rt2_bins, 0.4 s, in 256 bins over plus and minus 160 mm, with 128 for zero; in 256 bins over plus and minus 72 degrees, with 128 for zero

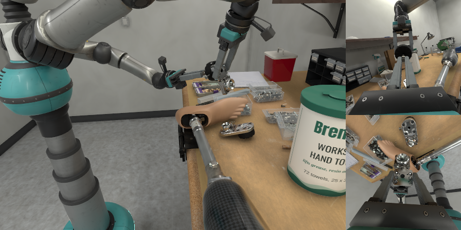R 406 -419 1123, 13 38 -92, -99 -4 -16, 54. L 408 -334 1098, 1 -96 28, -99 -5 -16, 8. Camera -141 -785 1311, 60 66 -46, 71 -70 -8

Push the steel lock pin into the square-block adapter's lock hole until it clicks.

0 128 128 128 128 128 128 116 127 124 129 128 128 128 255
